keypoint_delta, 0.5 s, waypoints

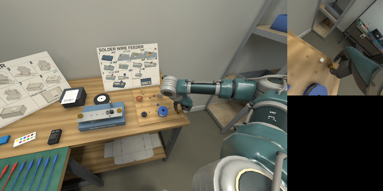R 209 507 411, -1 100 0, 98 1 21, 14, tips 15 27 125, 15 67 125, 6 44 74, -10 41 66, -21 39 60. Base. Head -31 44. Camera 554, 0 70 72, 100 0 0

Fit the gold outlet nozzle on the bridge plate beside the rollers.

R499519501501499501501499501t500500500i500500500m500500501r500500500l500500500 B500500500 E500500
